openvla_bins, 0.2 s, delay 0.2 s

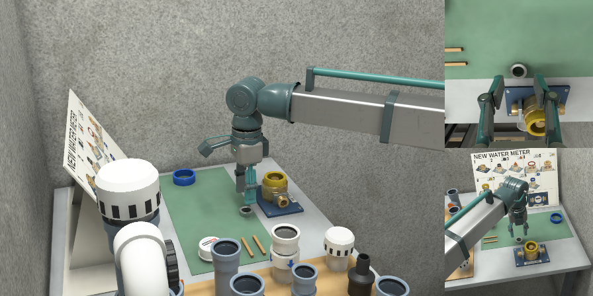R 53 100 1070, 1 91 42, -30 -39 87, 45. Camera 594, -1 -91 -42

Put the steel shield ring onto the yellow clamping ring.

128 128 128 128 128 128 119
